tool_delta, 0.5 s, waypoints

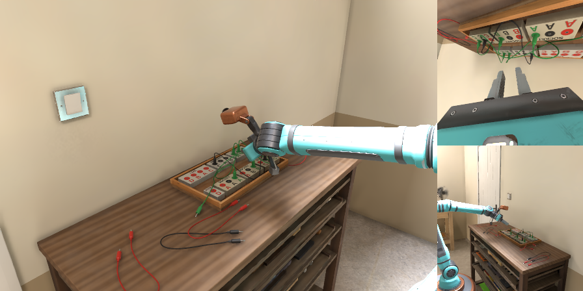R 108 475 1015, -18 54 83, -81 39 -43, 24. Base. Camera 632, -1 41 91, 100 1 0

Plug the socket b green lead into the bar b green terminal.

R477565453458524429500 B500500500
